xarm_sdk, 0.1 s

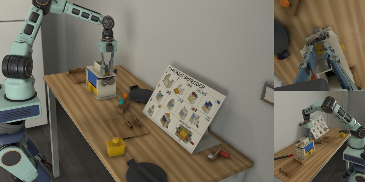R 529 90 173, 0 0 -100, -98 18 0, 25. Base. Camera -182 -1383 827, 48 77 -43, 86 -50 7
arm.set_servo_cartesian([529.0, 89.8, 172.9, -180.0, -0.3, -100.2])
arm.set_gripper_position(152)
base.move(0.0, 0.0, 0.0)

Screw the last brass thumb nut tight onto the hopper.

arm.set_servo_cartesian([528.9, 88.9, 173.0, -179.9, -0.3, -101.7])
arm.set_gripper_position(2)
base.move(0.0, -0.1, 0.0)
